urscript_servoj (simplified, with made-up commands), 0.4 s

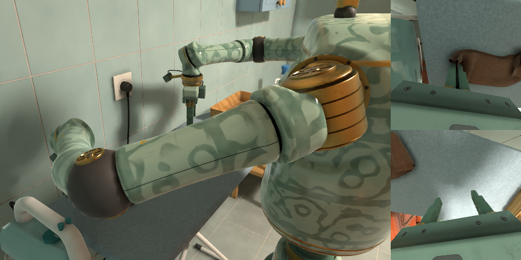R joints 82 39 -83 105 116 -113 82, 451 -167 1009, 0 -1 -100, 35 -94 1, 70. L joints 72 40 -84 79 107 -89 -132, 521 238 902, -2 -13 -99, -28 -95 13, 4. Torso joints 389. Base. Camera 41 662 1416, 38 -81 -44, -90 -44 3
right: servoj([1.4234, 0.6813, -1.4409, 1.8399, 2.0324, -1.9660, 1.4270])
right: rq_move(92)
left: servoj([1.2630, 0.7001, -1.4652, 1.3772, 1.8726, -1.5487, -2.3097])
left: rq_move(246)
set_torso([0.389])
set_base([0.000, 0.000, 0.0000])

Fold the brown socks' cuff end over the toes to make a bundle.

right: servoj([1.4226, 0.6814, -1.4405, 1.8383, 2.0318, -1.9655, 1.4249])
left: servoj([1.4112, 0.6918, -1.5007, 1.5377, 1.9835, -1.6903, -1.9127])
left: rq_move(254)
set_base([0.000, 0.000, 0.0002])
